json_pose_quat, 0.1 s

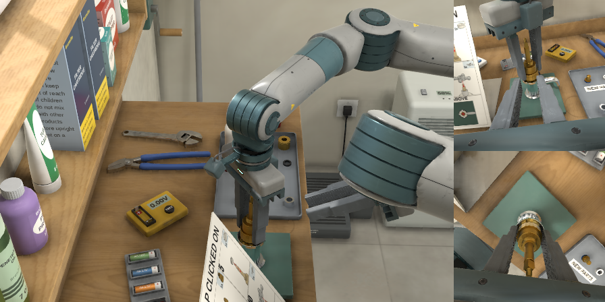R 677 62 949, 0 0 -100, 69 -72 0, 41. L 566 44 1010, 90 14 -42, 16 -99 0, 26. Base. Camera 554 852 1775, 16 -76 -62, -98 -20 -1
{"right": {"position": [0.677, 0.062, 0.949], "rotation": [0.001, -0.928, -0.373, -0.001], "gripper": 0.041}, "left": {"position": [0.566, 0.044, 1.010], "rotation": [0.041, -0.841, -0.067, -0.536], "gripper": 0.026}, "base": [0.000, 0.000, 0.000]}

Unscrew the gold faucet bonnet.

{"right": {"position": [0.676, 0.062, 0.949], "rotation": [0.001, -0.928, -0.372, 0.000], "gripper": 0.051}}
